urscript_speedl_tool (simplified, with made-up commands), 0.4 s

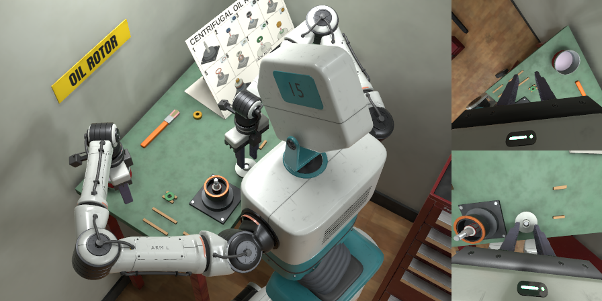R 12 1366 909, 0 100 0, 75 0 66, 39. L -326 1271 748, 0 100 0, -44 0 90, 44. Base. Camera 2276, -3 82 57, 100 4 0

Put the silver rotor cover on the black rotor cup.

right: speedl(in_tool([0.002, -0.002, 0.029, 0.00, 0.00, 0.00]), a=5)
right: rq_move(177)
left: speedl(in_tool([0.000, 0.000, 0.000, 0.00, 0.00, 0.00]), a=5)
left: rq_move(167)
set_base([0.000, 0.000, 0.000])
